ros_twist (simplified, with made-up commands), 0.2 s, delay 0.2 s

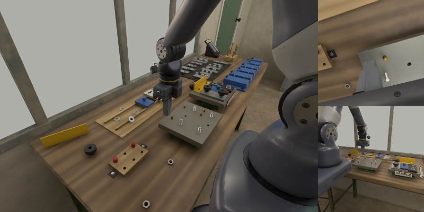R 412 -69 96, 0 0 -100, -2 -100 0, 0. Base. Camera 157 352 438, 48 -69 -54, -81 -58 2

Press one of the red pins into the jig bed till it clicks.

twist: {linear: {x: 0.067, y: 0.213, z: -0.030}, angular: {x: 0.00, y: 0.00, z: 0.00}}
gripper: {position: 0.029}
cmd_vel: {linear: {x: 0.000, y: 0.000}, angular: {z: 0.00}}
